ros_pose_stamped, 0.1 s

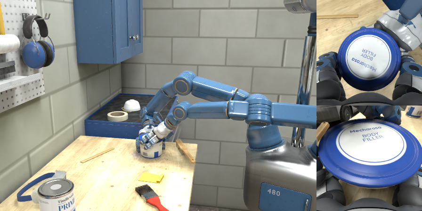R 187 -613 36, 70 55 -45, 61 -79 0, 91, tips 0 -57 117, 15 58 118, -15 55 118. L 204 -582 84, -1 -67 -74, -100 3 -2, 115, tips 0 73 115, 15 -70 116, -15 -69 116. Camera 1312 128 616, -82 -51 -27, -53 85 0
right_pose: {position: {x: 0.1868, y: -0.6128, z: 0.0358}, orientation: {x: -0.807, y: -0.276, z: -0.494, w: 0.169}}
right_gripper: {position: 0.0913}
right_thumb: {thumb_x: 0.0000, thumb_y: -0.0572, thumb_z: 0.1165}
right_index: {index_x: 0.0155, index_y: 0.0585, index_z: 0.1180}
right_middle: {middle_x: -0.0151, middle_y: 0.0548, middle_z: 0.1185}
left_pose: {position: {x: 0.2041, y: -0.5815, z: 0.0844}, orientation: {x: 0.646, y: -0.674, z: 0.256, w: 0.251}}
left_gripper: {position: 0.1146}
left_thumb: {thumb_x: 0.0000, thumb_y: 0.0725, thumb_z: 0.1146}
left_index: {index_x: 0.0154, index_y: -0.0698, index_z: 0.1163}
left_middle: {middle_x: -0.0150, middle_y: -0.0689, middle_z: 0.1165}

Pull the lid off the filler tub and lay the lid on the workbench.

right_pose: {position: {x: 0.1863, y: -0.6127, z: 0.0364}, orientation: {x: -0.807, y: -0.276, z: -0.494, w: 0.169}}
right_gripper: {position: 0.0768}
right_thumb: {thumb_x: 0.0000, thumb_y: -0.0442, thumb_z: 0.1172}
right_index: {index_x: 0.0165, index_y: 0.0444, index_z: 0.1190}
right_middle: {middle_x: -0.0153, middle_y: 0.0466, middle_z: 0.1188}
left_pose: {position: {x: 0.2047, y: -0.5813, z: 0.0845}, orientation: {x: 0.646, y: -0.674, z: 0.257, w: 0.250}}
left_thumb: {thumb_x: 0.0000, thumb_y: 0.0773, thumb_z: 0.1129}
left_index: {index_x: 0.0154, index_y: -0.0668, index_z: 0.1173}
left_middle: {middle_x: -0.0150, middle_y: -0.0620, middle_z: 0.1174}
